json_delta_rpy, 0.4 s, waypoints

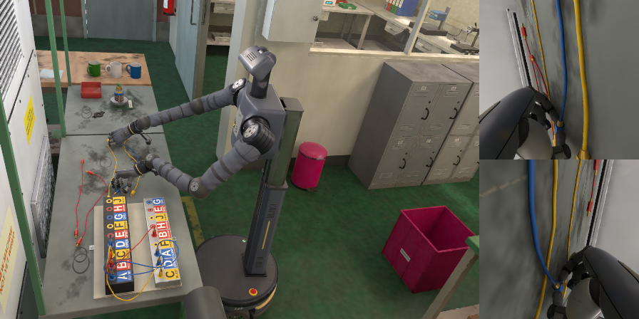R 723 -359 -2, 54 -55 -64, 65 75 -10, 6, tips 17 31 107, 18 61 108, 6 43 74, -10 40 66, -21 39 60. L 649 73 -2, 40 66 -64, -80 59 10, 6, tips 17 -32 107, 18 -63 108, 6 -43 74, -10 -40 67, -21 -39 59. Base. Camera 430 1573 1237, -18 -81 -55, -98 12 14

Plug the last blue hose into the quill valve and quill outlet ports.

{"right": {"position": {"x": -2.5, "y": -3.7, "z": -4.0}, "rotation": {"roll": 7.5, "pitch": -6.3, "yaw": -0.4}, "grip": 0.00, "thumb": {"thumb_x": 2.6, "thumb_y": 20.8, "thumb_z": -12.3}, "index": {"index_x": 4.6, "index_y": -19.9, "index_z": -13.8}, "middle": {"middle_x": 0.0, "middle_y": 0.0, "middle_z": -3.0}, "ring": {"ring_x": 0.0, "ring_y": 0.0, "ring_z": -3.0}, "little": {"little_x": 0.0, "little_y": 0.0, "little_z": -2.0}}, "left": {"position": {"x": -3.5, "y": 4.5, "z": -4.0}, "rotation": {"roll": -5.9, "pitch": -7.6, "yaw": 0.3}, "grip": 0.04, "thumb": {"thumb_x": 0.4, "thumb_y": 1.4, "thumb_z": 0.2}, "index": {"index_x": 0.3, "index_y": 5.2, "index_z": 0.0}, "middle": {"middle_x": -0.8, "middle_y": -0.2, "middle_z": -0.2}, "ring": {"ring_x": -0.1, "ring_y": -0.1, "ring_z": -0.5}, "little": {"little_x": 0.3, "little_y": 0.0, "little_z": 0.0}}, "base": {"forward": -0.1, "left": 0.0, "turn_left": 0.0}}
